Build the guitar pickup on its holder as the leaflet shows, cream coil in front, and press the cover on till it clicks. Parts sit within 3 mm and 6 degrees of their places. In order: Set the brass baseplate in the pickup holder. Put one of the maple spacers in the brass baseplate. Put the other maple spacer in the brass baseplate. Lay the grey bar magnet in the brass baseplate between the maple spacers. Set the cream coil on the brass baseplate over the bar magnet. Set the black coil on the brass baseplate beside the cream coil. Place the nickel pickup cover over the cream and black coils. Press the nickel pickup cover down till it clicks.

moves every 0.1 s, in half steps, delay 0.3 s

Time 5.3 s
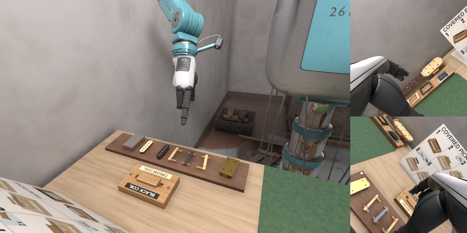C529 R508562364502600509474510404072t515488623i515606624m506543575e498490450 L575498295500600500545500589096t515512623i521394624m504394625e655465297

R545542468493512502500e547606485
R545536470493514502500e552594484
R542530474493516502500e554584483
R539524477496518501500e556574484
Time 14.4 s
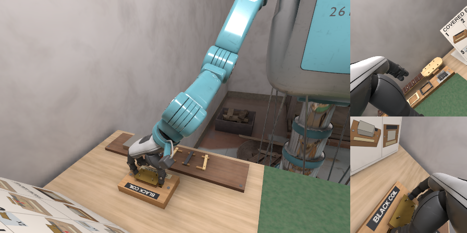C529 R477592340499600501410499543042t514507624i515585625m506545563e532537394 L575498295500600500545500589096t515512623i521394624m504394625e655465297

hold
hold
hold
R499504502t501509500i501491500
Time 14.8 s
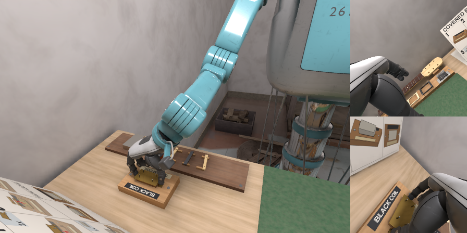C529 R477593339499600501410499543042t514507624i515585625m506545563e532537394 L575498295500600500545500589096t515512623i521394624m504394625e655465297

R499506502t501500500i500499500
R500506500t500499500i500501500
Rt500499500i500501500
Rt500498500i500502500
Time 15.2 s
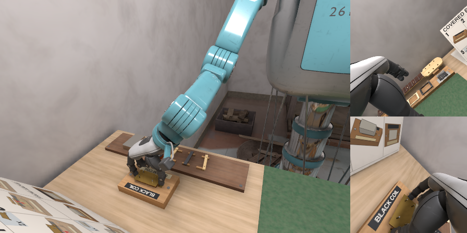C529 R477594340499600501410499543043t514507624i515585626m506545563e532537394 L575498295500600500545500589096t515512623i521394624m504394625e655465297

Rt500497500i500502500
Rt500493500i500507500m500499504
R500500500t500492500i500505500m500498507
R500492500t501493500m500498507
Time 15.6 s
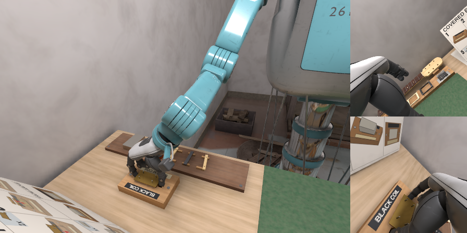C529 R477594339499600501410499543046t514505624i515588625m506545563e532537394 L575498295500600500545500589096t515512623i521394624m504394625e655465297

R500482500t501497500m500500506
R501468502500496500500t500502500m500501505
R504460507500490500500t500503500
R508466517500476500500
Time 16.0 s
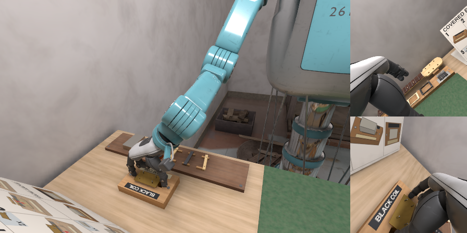C529 R477593339499600501410499543056t515497624i515593626m506542570e532537394 L575498295500600500545500589096t515512623i521394624m504394625e655465297

R514478526500460500500
R520492536501444498500
R522498541501436498500e480508610
R522500541501434498500e475496613
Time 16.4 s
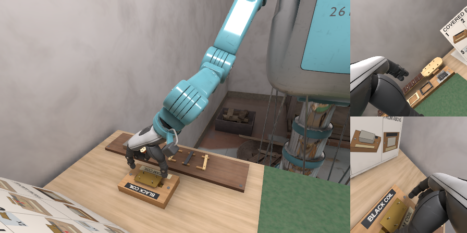C529 R478586342499600501405499531054t515500624i515593625m506544574e531540404 L575498295500600500545500589096t515512623i521394624m504394625e655465297

R524502541501432498500e473484611
R524502541501432498500e472474608
R524500541499432498500e467460603
R523502539499432498500e465448596
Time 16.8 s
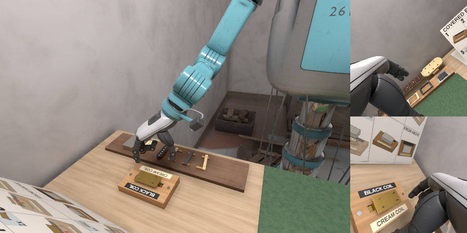C529 R483585350499600501401499485054t515500624i515593625m506544574e526540428 L575498295500600500545500589096t515512623i521394624m504394625e655465297

R522502541499432498500e461434585
R522502541499434498500e458424574
R521506539499438498500e458422557
R515514529501452498500e466438535
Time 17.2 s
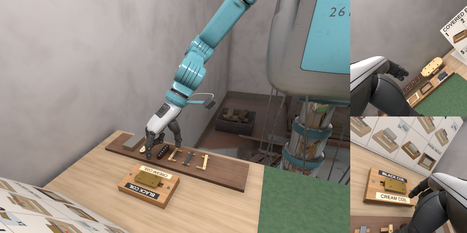C529 R489585359499600501421500439054t515500624i515593625m506544574e519530448 L575498295500600500545500589096t515512623i521394624m504394625e655465297

R509520521500468500500
R503522511500482500500
R501520504
hold
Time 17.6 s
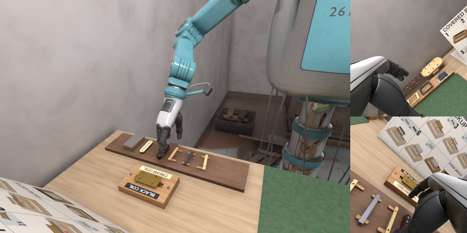C529 R493587365500600500449500414054t515500624i515593625m506544574e514519456 L575498295500600500545500589096t515512623i521394624m504394625e655465297

R500504500
hold
hold
R498506499t500502500i500499500
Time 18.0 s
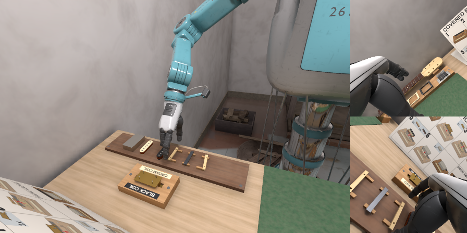C529 R493590367500600500456500410054t515500624i515593625m506544574e513517456 L575498295500600500545500589096t515512623i521394624m504394625e655465297

R498512499t500507501i500493501m500500499
R500518500499498498500t500502500i500498500m500500501
R501522498t500507500i500493500m500500499
R501522498t500501500i500501500m500500501
R501516498t500497500i500503500
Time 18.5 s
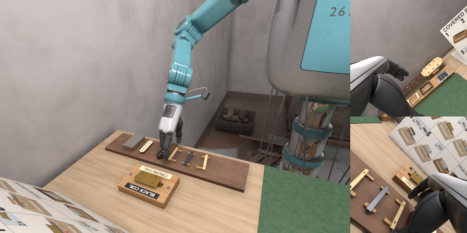C529 R493593366500600500456500410047t515504625i515589626m506544574e513518456 L575498295500600500545500589096t515512623i521394624m504394625e655465297

hold
hold
hold
Rt500501500i500500499
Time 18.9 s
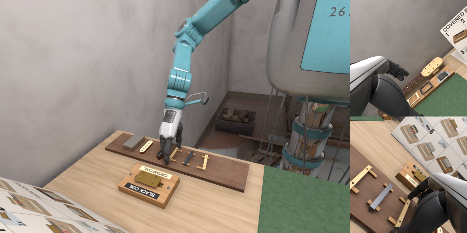C529 R493596366501600500456500410050t515502625i515591626m506544575e514520455 L575498295500600500545500589096t515512623i521394624m504394625e655465297

Rt500503500i500497500
Ri500496500
Rt500503500i500495500
Rt500503500i500496500
Ri500496500
Rt500503500i500495500
Rt500503500
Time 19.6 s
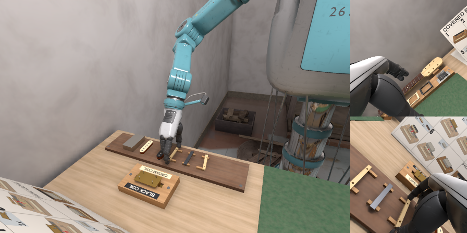C529 R493596366501600500456500410044t515505625i515586625m506544575e514520455 L575498295500600500545500589096t515512623i521394624m504394625e655465297

Ri500495500
Rt500501500i500497500m500500499
Rt501506500i501493500m500500497
Rt501510500i501491499
Rm500500497
R500492500t500511499i501490499m500500497
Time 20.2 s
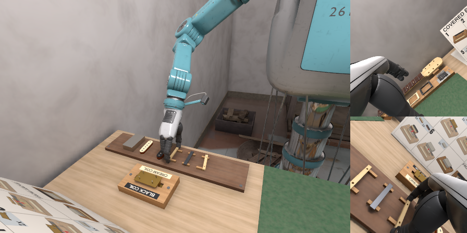C529 R493596366501600500456500410040t515507625i515581626m506544573e514520455 L575498295500600500545500589096t515512623i521394624m504394625e655465297

R500482500t500512499m500500497
R500466500500502500500m500500497
R499456498500506500500m500500497
R494460490500518500500
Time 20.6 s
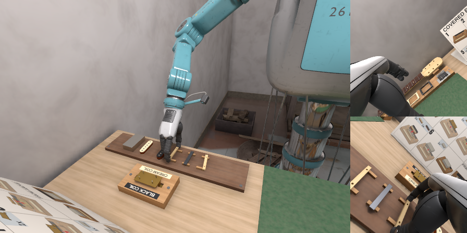C529 R493595366501600500456500410039t515508625i515580625m506544570e514520455 L575498295500600500545500589096t515512623i521394624m504394625e655465297

R488470482500532500500t500511500i500489499m500500497
R483484471500550500500
R478494465502564501500
R477498461502570501500m500501498
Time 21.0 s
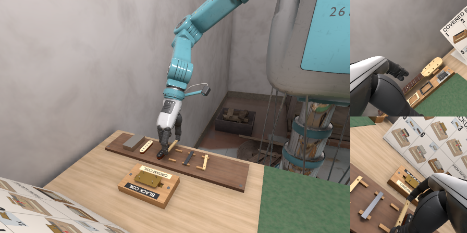C529 R492586364501600499445500416039t515508624i515580625m506544566e514520455 L575498295500600500545500589096t515512623i521394624m504394625e655465297

R477500461499572502500
R477502461499572502500
R477502461499572502500e531540396
R478502459501570502500
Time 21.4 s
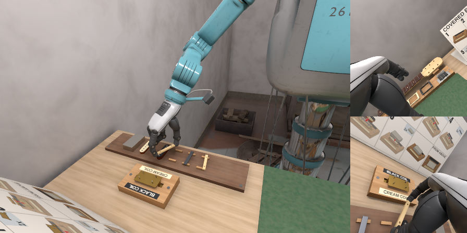C529 R487585357501600499412500452039t515508625i515580625m506545563e523536441 L575498295500600500545500589096t515512623i521394624m504394625e655465297

R478502459501570502500
R477502461502570501500
R478504463500566500500
R483510469499552502500
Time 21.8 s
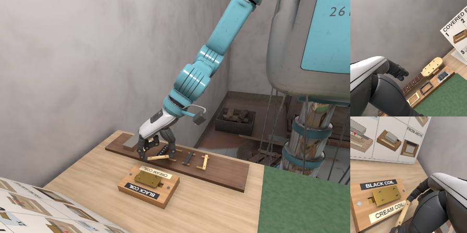C529 R482586349500600499400500502039t515508625i515580625m506545563e529542419 L575498295500600500545500589096t515512623i521394624m504394625e655465297

R489516479501536502500
R494516490501520502500
R499514496
hold
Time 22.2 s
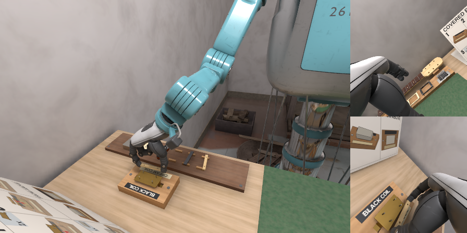C529 R478588342500600499408500540039t515508625i515580625m506545563e532540400 L575498295500600500545500589096t515512623i521394624m504394625e655465297

R500502500
hold
hold
R498502501
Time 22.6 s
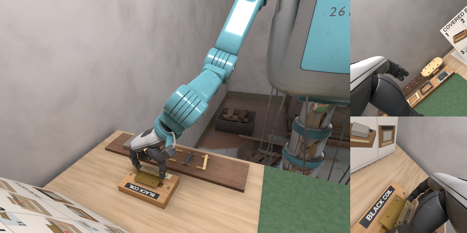C529 R478589342499600499410500543039t515508625i515580625m506545563e533539398 L575498295500600500545500589096t515512623i521394624m504394625e655465297

R496502501499500498500
R496504501
R498506499
R500508500
R500508500
R500508500
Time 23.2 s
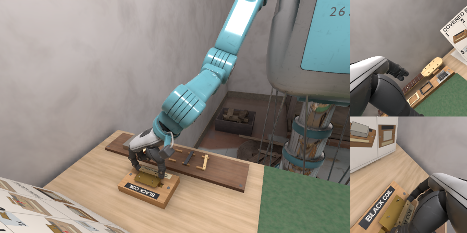C529 R477590342500600499410501543039t515508625i515580625m506545563e532539398 L575498295500600500545500589096t515512623i521394624m504394625e655465297

R500508500
hold
hold
R500504500t500508500i501492500
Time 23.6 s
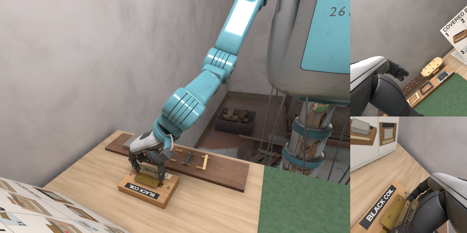C529 R477592342500600499410501543039t515508625i515580625m506545563e533539398 L575498295500600500545500589096t515512623i521394624m504394625e655465297

Rt500503500i500497500
Rt500499500i500501500
Rt500499500i500501500
Rt500498500i500502500
Rt500498500i500502500
R500494500t500494500i500507500m500500502
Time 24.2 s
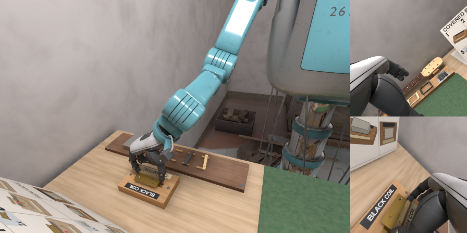C529 R477592342500600499410501543041t515507625i514582625m506545563e533539398 L575498295500600500545500589096t515512623i521394624m504394625e655465297

R502482501500498500500t501492500i501510500m500499506
R508468502500490500500t501495500i501507500m500500506
R515464506500480500500t500501500m500500506
R528474511500464500500i500499500m500500505e493514558
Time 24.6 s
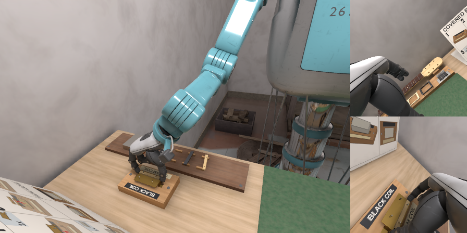C529 R477592342500600499410501543046t515504625i514585625m506545563e533539398 L575498295500600500545500589096t515512623i521394624m504394625e655465297

R540486514500448500500i500499500m500499504e492516579
R549496519502436501500e493514591
R555500520500430500500e491508597
R557502519500428500500m500500501e486496595
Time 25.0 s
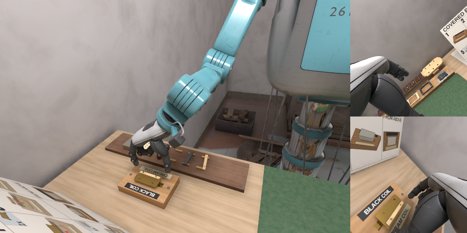C529 R482585344500600499403500524052t515501625i515592626m506544572e532542410 L575498295500600500545500589096t515512623i521394624m504394625e655465297

R557500519500428500500
R557500521501428498500
R557502521501428498500
R555502520501428498500
